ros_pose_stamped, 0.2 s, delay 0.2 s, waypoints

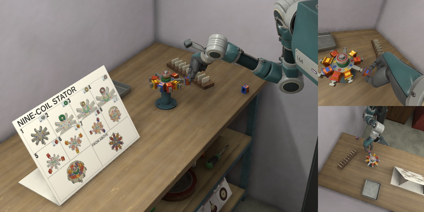R 295 -454 923, 33 -6 -94, -23 -97 -2, 10, tips 16 28 124, 15 61 126, 7 45 63, -10 43 55, -22 42 50. Base. Camera 895 1049 1858, -25 -80 -55, -95 30 -1
pose: {position: {x: 0.2947, y: -0.4544, z: 0.9233}, orientation: {x: 0.979, y: -0.117, z: 0.168, w: 0.010}}
gripper: {position: 0.0101}
thumb: {thumb_x: 0.0163, thumb_y: 0.0281, thumb_z: 0.1243}
index: {index_x: 0.0153, index_y: 0.0614, index_z: 0.1255}
middle: {middle_x: 0.0068, middle_y: 0.0451, middle_z: 0.0630}
ring: {ring_x: -0.0097, ring_y: 0.0426, ring_z: 0.0554}
little: {little_x: -0.0219, little_y: 0.0415, little_z: 0.0505}
base: {forward: 0.0000, left: 0.0000, turn_left: 0.000}

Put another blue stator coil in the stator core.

pose: {position: {x: 0.2980, y: -0.4561, z: 0.9246}, orientation: {x: 0.979, y: -0.115, z: 0.168, w: 0.010}}
gripper: {position: 0.0000}
thumb: {thumb_x: 0.0185, thumb_y: 0.0430, thumb_z: 0.1203}
index: {index_x: 0.0176, index_y: 0.0477, index_z: 0.1210}
middle: {middle_x: 0.0067, middle_y: 0.0452, middle_z: 0.0630}
ring: {ring_x: -0.0098, ring_y: 0.0424, ring_z: 0.0556}
little: {little_x: -0.0213, little_y: 0.0406, little_z: 0.0512}
base: {forward: -0.0002, left: -0.0002, turn_left: 0.000}
